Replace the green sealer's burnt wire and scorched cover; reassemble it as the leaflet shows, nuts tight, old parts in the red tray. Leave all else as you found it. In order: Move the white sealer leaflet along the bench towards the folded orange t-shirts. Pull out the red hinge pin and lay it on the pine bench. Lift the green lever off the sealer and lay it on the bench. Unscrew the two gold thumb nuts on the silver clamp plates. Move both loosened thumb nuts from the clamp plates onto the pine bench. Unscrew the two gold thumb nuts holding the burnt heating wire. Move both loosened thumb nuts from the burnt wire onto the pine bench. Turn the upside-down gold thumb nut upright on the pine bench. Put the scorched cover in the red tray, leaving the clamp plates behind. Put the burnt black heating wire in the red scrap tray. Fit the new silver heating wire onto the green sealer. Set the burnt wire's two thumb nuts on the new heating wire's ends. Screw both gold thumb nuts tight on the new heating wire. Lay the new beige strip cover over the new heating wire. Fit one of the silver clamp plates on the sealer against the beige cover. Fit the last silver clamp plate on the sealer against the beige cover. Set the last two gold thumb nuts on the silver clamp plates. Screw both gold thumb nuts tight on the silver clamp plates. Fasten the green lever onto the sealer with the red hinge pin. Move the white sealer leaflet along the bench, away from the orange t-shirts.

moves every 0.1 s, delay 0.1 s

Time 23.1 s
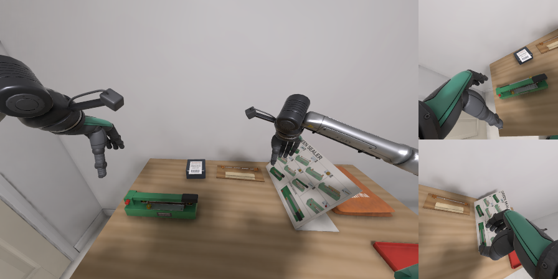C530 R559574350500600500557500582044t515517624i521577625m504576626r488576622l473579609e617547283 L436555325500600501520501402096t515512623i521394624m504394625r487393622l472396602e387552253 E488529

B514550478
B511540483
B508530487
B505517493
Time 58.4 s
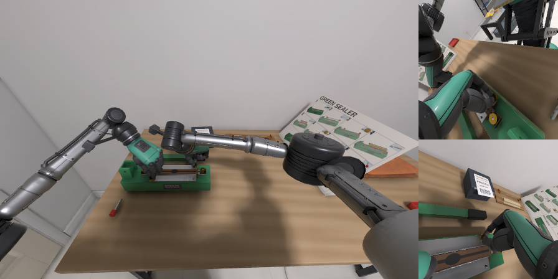C537 R488601350499600501552500586000t515538624i516556626m506544574r490540566l479539560e559553307 L452601333501600501408501539000t515462624i517446625m506456574r490460566l478461559e408568267 E488529

R501505498499447499500 L498506499499448500500
R500506499499438499500t500499500 L498505500499439500500i498496502
R500506499499438499500 L499505501499438500500i499495501
R500506499498440500500 L499506501500440500500i499494501
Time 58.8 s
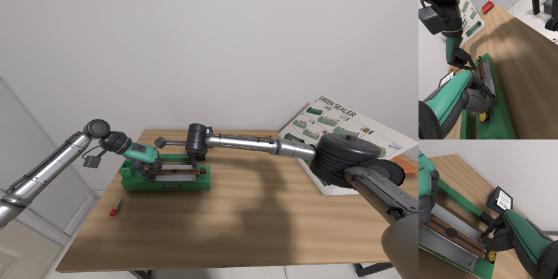C537 R488602350500600501483499599000t515538624i516556626m506544574r490540566l479539560e573552306 L451601333500600501405500469000t515463624i516447625m506456574r490460566l478461559e399574256 E488529

R500506499498443500500e528486492 L499506501500443499500
R501506499499448500500i500499499e516476497 L499505500500448499500i499493502
R501505500499454500500e506482500 L499505500500454499500
R501505500499457500500e498498501 L499505501500456500500i498493502
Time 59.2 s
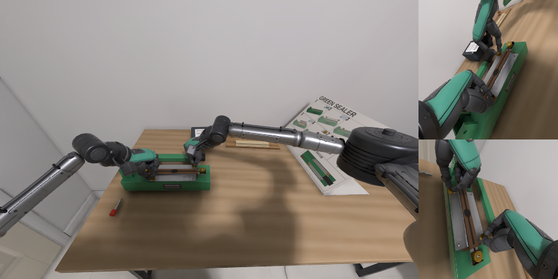C537 R488602350501600501419500558000t515538624i516557626m506544574r490540566l479539560e585546303 L451601333501600501453501412000t515463624i517446625m506456574r490460566l478461559e394577245 E488529

R501505500499456500500e490510503 L500505501499456500500i498493502
R501505500499455500500t501508497i501492497m500500499r500500499l500500499e482514505 L499505501499455500500i498493502
R501505500498452500500t502518493i503482493m500500497r500500497l501500497e472514508 L499505501499451500500
R501505500498445500500t503526488i505474487e457511512 L499506501499445500500i498493502
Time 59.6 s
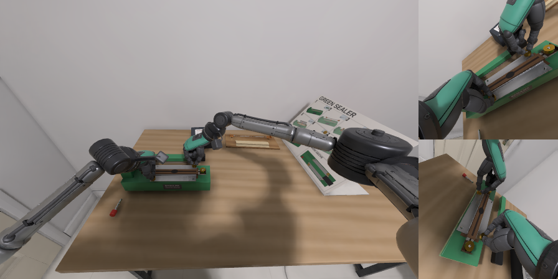C537 R488602350500600501400500500000t515540623i516557625m506544574r490540566l478539559e581547304 L451601333501600501514501401000t515463624i516445625m506456574r490460566l478461559e399582247 E488529

R500503499499450500500t504530485i507469483m500500497r500500497e455506511 L499504501499451500500
R500500499499471500500t503523489i506472486m500500497r500500497l501500497 L499500501499471501500
R501495499499501500500i505473486m500500497r500500497 L499496500499501501500i499492501
R502492500500533500500m500500497r500500497 L501492499500533501500i500498500
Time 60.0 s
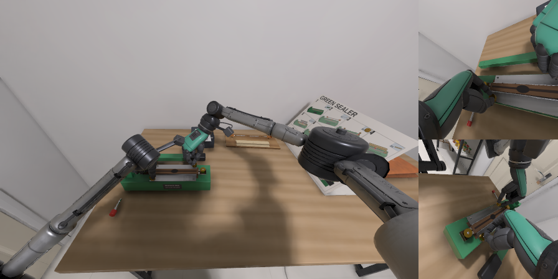C537 R488601349500600500414500450000t516548621i516556625m506544570r490540562l479539556e567549307 L451601332501600501562500422000t515463624i515440627m506456574r490460566l478461559e412586255 E488529

R502490499500550500500t502516492i505475487m500500497r500500497l500500498e546487489 L501490498500550500500i501504499
R500491498500552501500t499490504i499501501m500500506r500500504l500500503e539483489 L500491498501552500500i501505499
R499492499500548501500 L500492499501548499500
R499494499500546501500 L499494500500546499500i500502499
